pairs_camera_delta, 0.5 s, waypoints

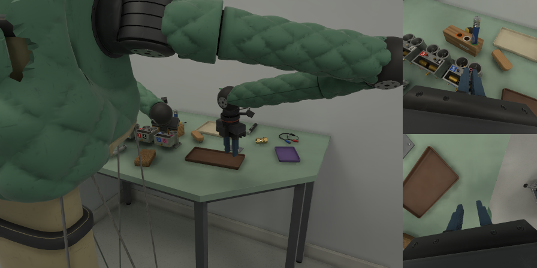R 112 64 1199, 6 90 44, 64 30 -71, 30. L -148 -28 1447, 4 24 97, 98 19 -8, 6. Base. Camera 658, -1 -92 -40

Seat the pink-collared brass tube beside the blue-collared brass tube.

R: position x=+0 y=+0 z=+0 | L: position x=-2 y=+3 z=+2 rotation rx=-1.0 ry=+3.0 rz=-6.9 grip=-2 | base forward=+0 left=+0 turn_left=+0.0
